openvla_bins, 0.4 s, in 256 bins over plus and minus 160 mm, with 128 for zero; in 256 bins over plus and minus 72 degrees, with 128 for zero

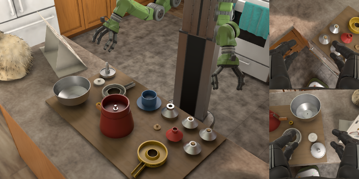R -179 -245 1609, -48 86 16, -65 -47 60, 90, tips 18 -53 147, 18 53 147, -18 53 147, -18 -53 147. L 419 -12 1324, -3 100 -2, -100 -3 6, 89, tips 18 53 147, 18 -53 147, -18 -53 147, -18 53 147. Base. Camera 1057, -1 -78 -63

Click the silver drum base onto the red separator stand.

127 129 127 128 128 128 182 128 128 128 128 128 128 128 128 128 128 128 128 127 129 127 128 128 128 181 128 128 128 128 128 128 128 128 128 128 128 128 183 153 110
